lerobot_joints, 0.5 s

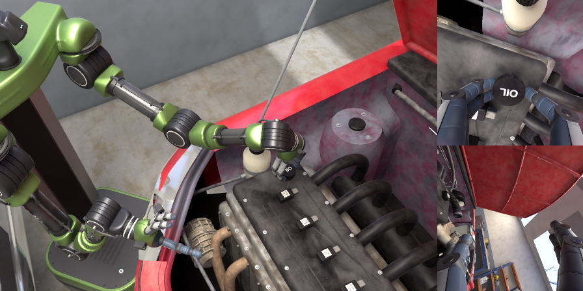R joints 1 9 143 -1 -81 -1, 606 -230 1044, 93 -1 37, -37 3 93, 126, tips 0 -75 146, 12 74 147, -12 74 147. L joints -9 62 56 -37 -98 -125, 780 171 862, -1 0 -100, 54 84 0, 43, tips 0 30 144, 12 -31 146, -12 -31 146. Torso joints 362. Camera 900 -605 1952, -26 57 -77, 94 34 -7
{"right_j1.pos": 0.8, "right_j2.pos": 9.4, "right_j3.pos": 143.5, "right_j4.pos": -0.8, "right_j5.pos": -80.8, "right_j6.pos": -0.8, "right_grip.pos": 100, "right_thumb_x.pos": 0.0, "right_thumb_y.pos": -74.9, "right_thumb_z.pos": 145.6, "right_index_x.pos": 11.5, "right_index_y.pos": 73.7, "right_index_z.pos": 146.7, "right_middle_x.pos": -11.5, "right_middle_y.pos": 73.7, "right_middle_z.pos": 146.7, "left_j1.pos": -9.4, "left_j2.pos": 61.9, "left_j3.pos": 56.2, "left_j4.pos": -36.6, "left_j5.pos": -98.1, "left_j6.pos": -125.1, "left_grip.pos": 34, "left_thumb_x.pos": 0.0, "left_thumb_y.pos": 29.6, "left_thumb_z.pos": 144.5, "left_index_x.pos": 11.5, "left_index_y.pos": -31.0, "left_index_z.pos": 146.1, "left_middle_x.pos": -11.5, "left_middle_y.pos": -30.9, "left_middle_z.pos": 146.4, "t1.pos": 361.5}

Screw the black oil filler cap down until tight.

{"right_j1.pos": 0.8, "right_j2.pos": 9.4, "right_j3.pos": 143.5, "right_j4.pos": -0.8, "right_j5.pos": -80.7, "right_j6.pos": -0.8, "right_grip.pos": 100, "right_thumb_x.pos": 0.0, "right_thumb_y.pos": -74.8, "right_thumb_z.pos": 145.6, "right_index_x.pos": 11.5, "right_index_y.pos": 73.6, "right_index_z.pos": 146.8, "right_middle_x.pos": -11.5, "right_middle_y.pos": 73.6, "right_middle_z.pos": 146.8, "left_j1.pos": -6.1, "left_j2.pos": 55.3, "left_j3.pos": 70.0, "left_j4.pos": -12.3, "left_j5.pos": -86.6, "left_j6.pos": -164.7, "left_grip.pos": 23, "left_thumb_x.pos": 0.0, "left_thumb_y.pos": 30.5, "left_thumb_z.pos": 144.5, "left_index_x.pos": 11.5, "left_index_y.pos": -30.0, "left_index_z.pos": 146.1, "left_middle_x.pos": -11.5, "left_middle_y.pos": -30.0, "left_middle_z.pos": 146.4, "t1.pos": 361.7}
